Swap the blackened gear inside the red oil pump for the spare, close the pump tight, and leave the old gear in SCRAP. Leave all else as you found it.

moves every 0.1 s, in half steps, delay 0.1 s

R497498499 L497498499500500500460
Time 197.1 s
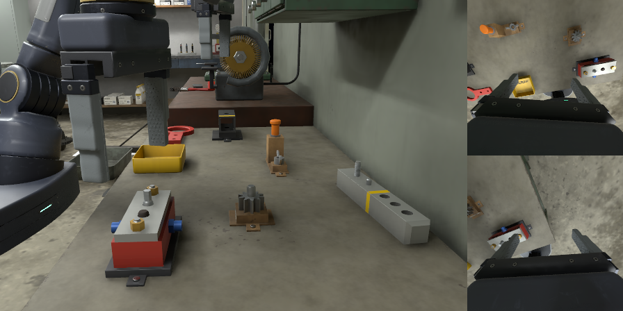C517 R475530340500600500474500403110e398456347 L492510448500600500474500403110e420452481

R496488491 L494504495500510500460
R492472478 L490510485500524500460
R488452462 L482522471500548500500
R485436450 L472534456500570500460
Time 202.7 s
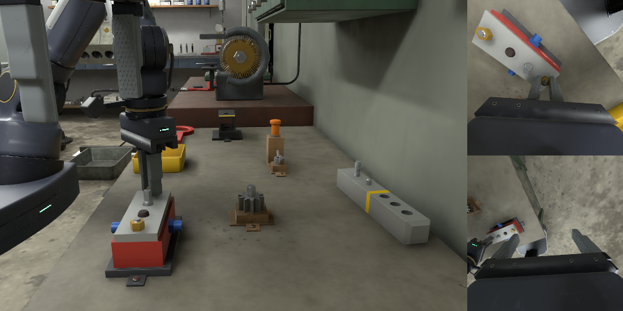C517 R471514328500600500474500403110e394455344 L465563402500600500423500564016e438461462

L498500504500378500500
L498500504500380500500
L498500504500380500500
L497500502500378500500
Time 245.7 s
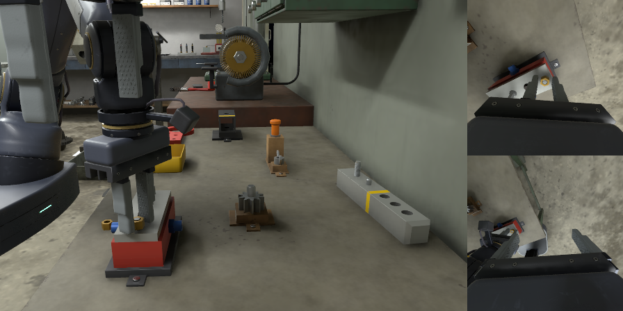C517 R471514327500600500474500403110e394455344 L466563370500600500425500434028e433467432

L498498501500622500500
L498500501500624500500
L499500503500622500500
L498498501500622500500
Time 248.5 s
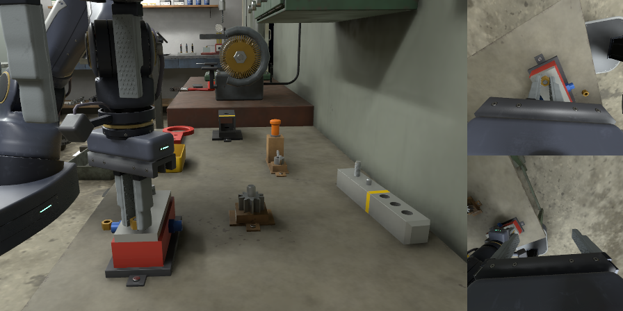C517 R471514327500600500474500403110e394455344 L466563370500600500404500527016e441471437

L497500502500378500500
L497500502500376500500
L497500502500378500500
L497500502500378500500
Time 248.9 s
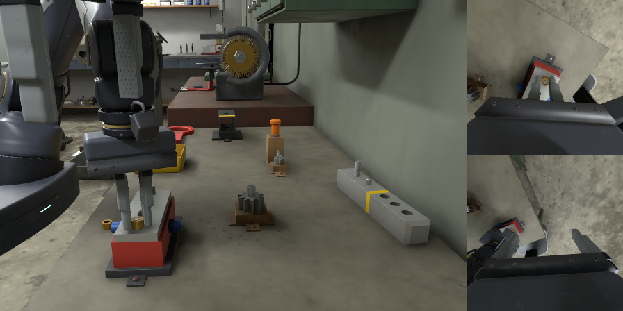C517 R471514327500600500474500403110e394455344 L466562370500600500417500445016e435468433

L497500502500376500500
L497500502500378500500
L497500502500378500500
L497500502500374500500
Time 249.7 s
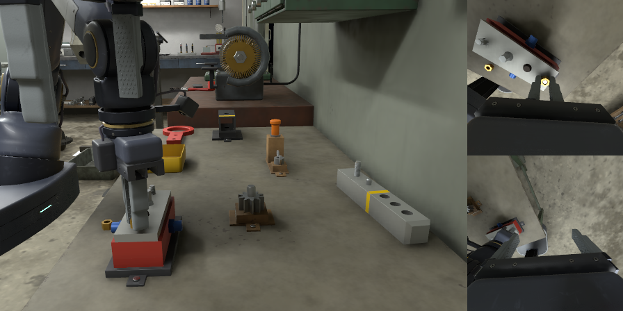C517 R471514327500600500474500403110e394455344 L466562371500600500577500436016e421465423

L497500502500376500500
L498498501500384500512
L498498501500424500500
hold
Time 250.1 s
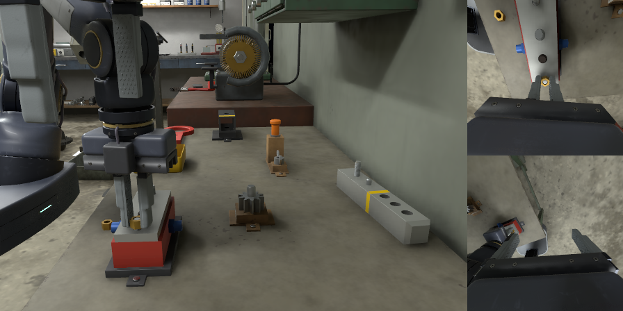C517 R471514327500600500474500403110e394455344 L466562371500600500600500497016e415466418

L498500501500496500500
hold
hold
L499498503500508500500
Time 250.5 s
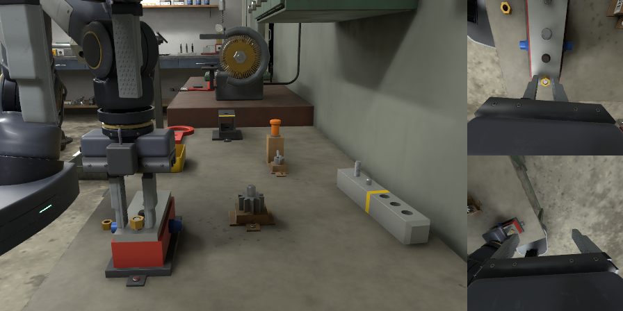C517 R471514327500600500474500403110e394455344 L466563370500600500600500496028e415467418

L498498501500548500500
L498498501500592500500
L499498503500620500500
L499498503500624500500
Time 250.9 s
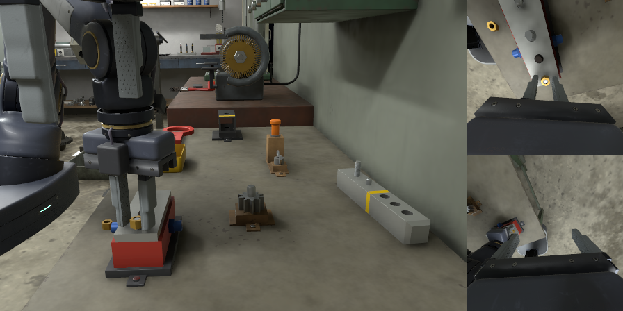C517 R471514327500600500474500403110e394455344 L466562370500600501578500437028e419466421

L499498503498624501500
L498498501498622501500
L499498503500624500500
L497500502500624500500
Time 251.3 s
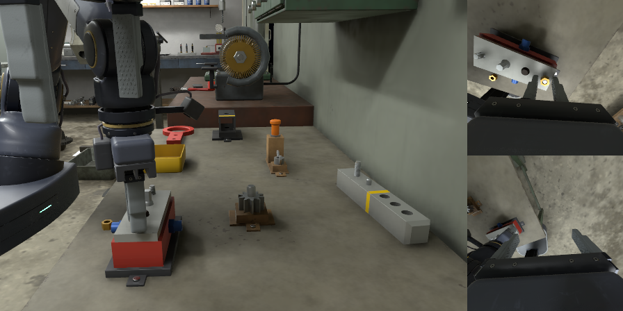C517 R471514327500600500474500403110e394455344 L466562370500600500513500401028e426466427

L498498504500624500500
L499498503500624500500
L498498501500622500500
L498500501500622500500
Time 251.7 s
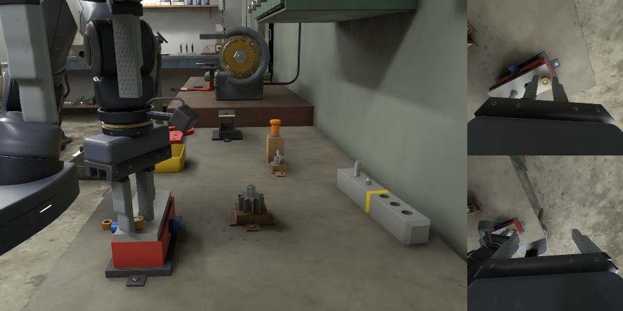C517 R471514327500600500474500403110e394455344 L466562370500600500433500426028e433467432

L498500501500624500500
L498498501500622500500
L498498501500624500500
L498498501500624500500
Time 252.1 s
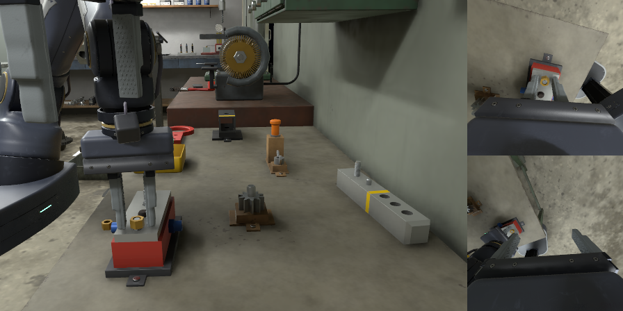C517 R471514327500600500474500403110e394455344 L466562370500600500400500505028e439470436

L499500503500622500500
L499500503500624500500
L498500501500622500500
L497498502500622500500
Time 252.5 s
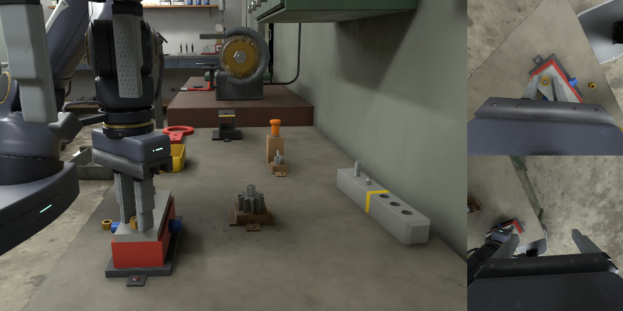C517 R471514327500600500474500403110e394455344 L466562370500600500448500585028e445474440

L498498501500624500500
L499498503500624500500
L498500501500624500500
L498500501500616500472
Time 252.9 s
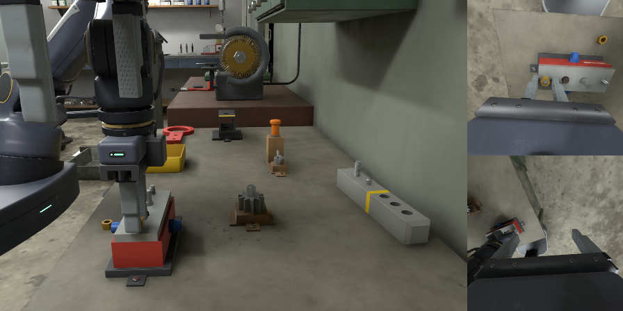C517 R471514327500600500474500403110e394455344 L466562370500600500521500598028e450478443

L498498501500576500500
L498498501500532500500
hold
hold
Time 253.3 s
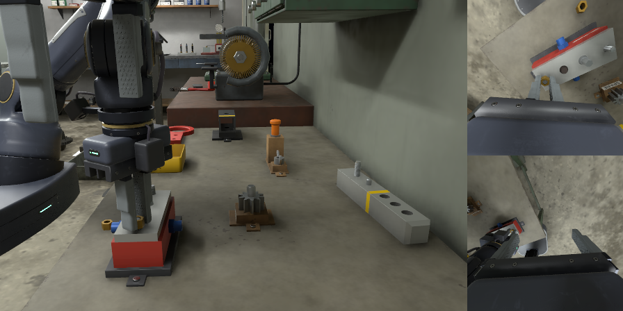C517 R471514327500600500474500403110e394455344 L466562371500600500553500585016e452480443

hold
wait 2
L498498501500452500500
L498498501500404500500
L498498501500378500500
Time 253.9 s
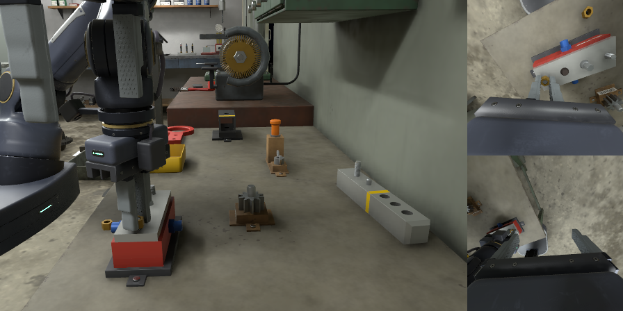C517 R471514327500600500474500403110e394455344 L466562370500600500524500597016e450478442

L498498501500376500500e482482488
L498498501500374500500
L498498501500378500500
L498498501500376500500
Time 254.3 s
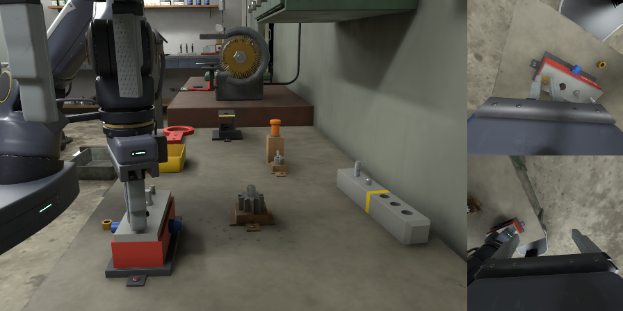C517 R471514327500600500474500403110e394455344 L466562370499600500432500573016e445474440

L498498501500374500500
L498498501500378500500
L498498501500378500500
L497498502502378499500
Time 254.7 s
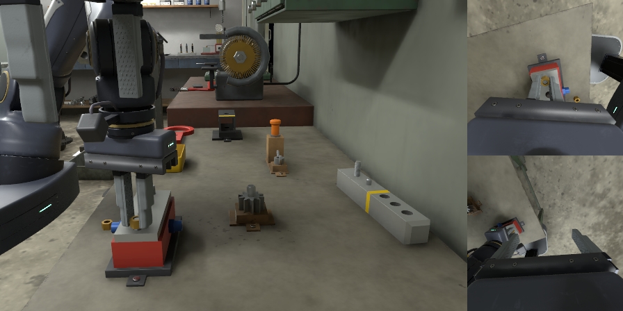C517 R471514327500600500474500403110e394455344 L466562370500600500400500507016e440470436

L497498502502374499500
L497498502500376500500
L497498502500378500500
L497498502500376500500
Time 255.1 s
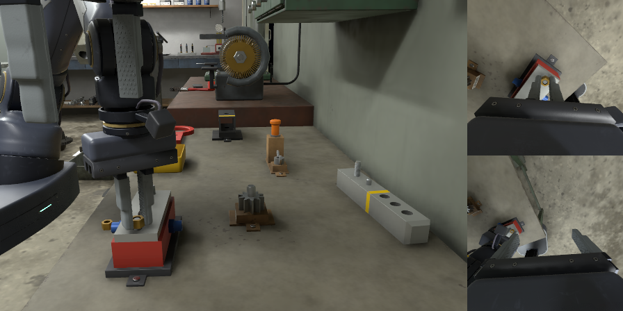C517 R471514327500600500474500403110e394455344 L466562370500600500431500428016e433467432

L497498502500374500500
L497498502500376500500
L497498502500376500500
L497498502500378500500
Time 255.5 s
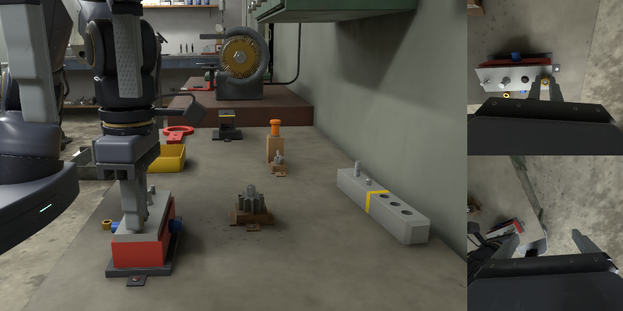C517 R471514327500600500474500403110e394455344 L466562370500600500512500401016e427465427

L497498502500376500500
L497498502500376500500
L497498502500378500500
L497498502500376500500
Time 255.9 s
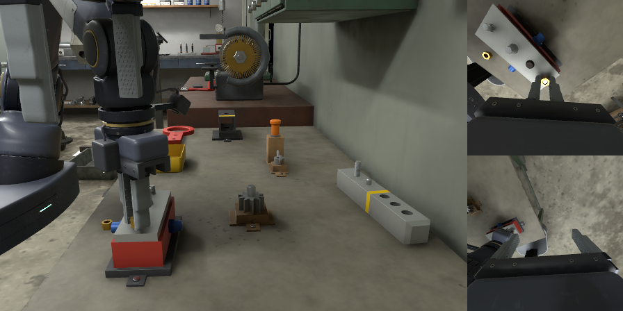C517 R471514327500600500474500403110e394455344 L466562370500600500584500445016e420465422

L498498501500386500512
L498498501500426500500
L498498501500470500500
hold
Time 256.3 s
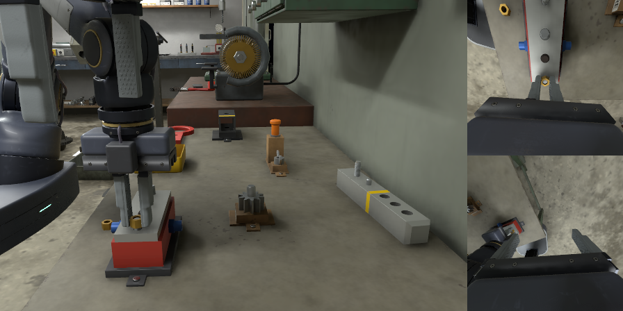C517 R471514327500600500474500403110e394455344 L466562370500600500600500497020e415466418

hold
hold
L499500503500508500500
L499500503500548500500
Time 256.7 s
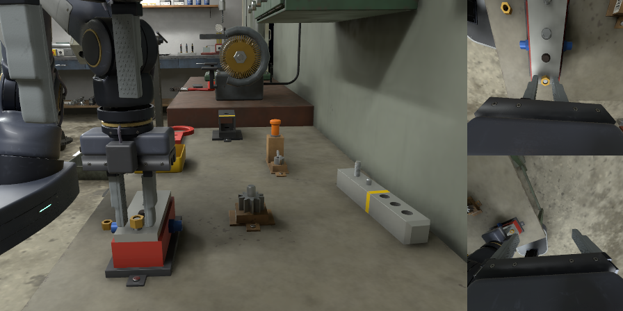C517 R471514327500600500474500403110e394455344 L466562370500600500600500495028e416466418

L499498503500592500500
L499498503500616500500
L499498503500624500500
L498498501500626500500
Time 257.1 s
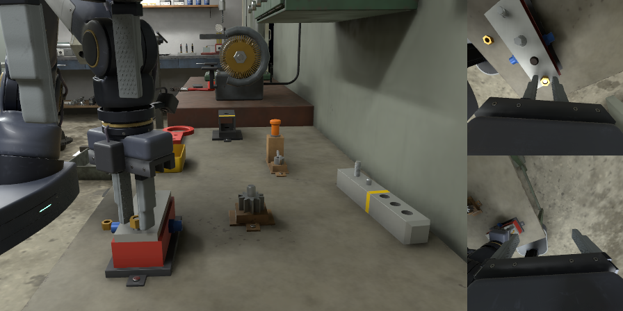C517 R471514327500600500474500403110e394455344 L466562370500600500570500429028e421465423

L497498502500622500500
L498500504500624500500
L499500503500622500500
L499498503500624500500
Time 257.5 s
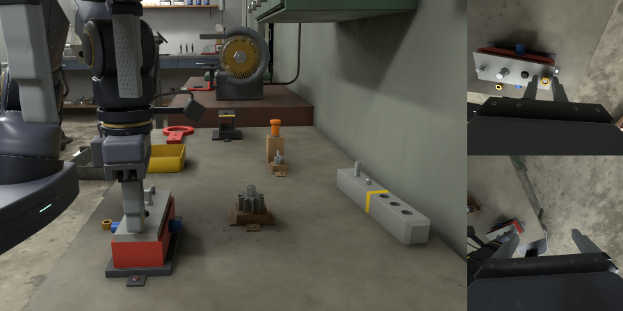C517 R471514327500600500474500403110e394455344 L466562370500600500491500400028e428466428

L498498501500622500500
L498498501501624502500
L498500501501624502500
L498500501500622500500
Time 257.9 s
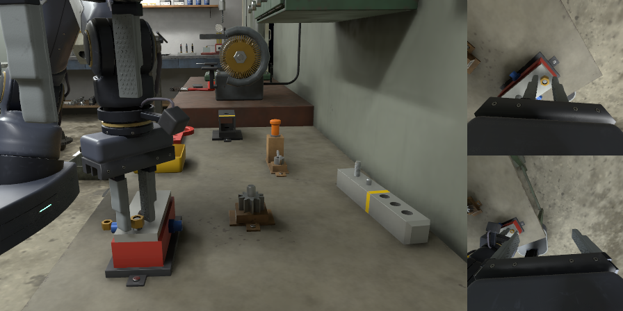C517 R471514327500600500474500403110e394455344 L466562370500600500418500443028e435468433

L497498502500622500500
L498498501500626500500
L499498503498624501500
L499498503498624501500
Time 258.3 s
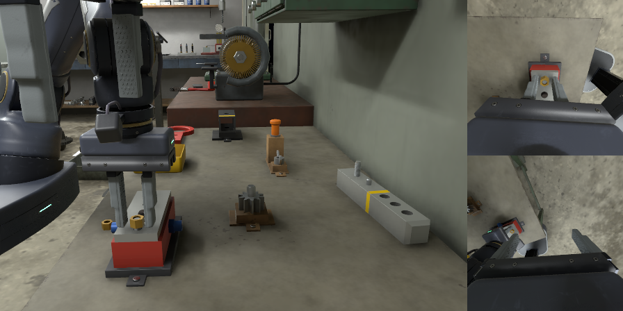C517 R471514327500600500474500403110e394455344 L466562370500600500404500526028e441471437

L498498501500622500500
L498500501500624500500
L498500501500624500500
L499500503500624500500
